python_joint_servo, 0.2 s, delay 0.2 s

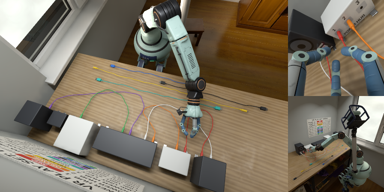R joints -42 33 90 68 -33 119, 607 413 865, 86 18 -48, -46 -17 -87, 25, tips 0 -20 146, 17 10 147, -18 10 146. Torso joints 97. Base. Camera 799 272 1649, -38 -18 -91, -31 95 -6
arm.servo_j([-0.741, 0.572, 1.576, 1.180, -0.575, 2.079])
arm.gripper.move(0.025)
arm.move_thumb(0.000, -0.020, 0.146)
arm.move_index(0.017, 0.010, 0.147)
arm.move_middle(-0.018, 0.010, 0.146)
torso.move(0.097)
base.move(0.000, 0.000, 0.000)

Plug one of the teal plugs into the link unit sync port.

arm.servo_j([-0.712, 0.377, 1.754, 1.111, -0.138, 1.826])
arm.gripper.move(0.030)
arm.move_thumb(0.000, -0.023, 0.146)
arm.move_index(0.020, 0.011, 0.147)
arm.move_middle(-0.020, 0.011, 0.146)
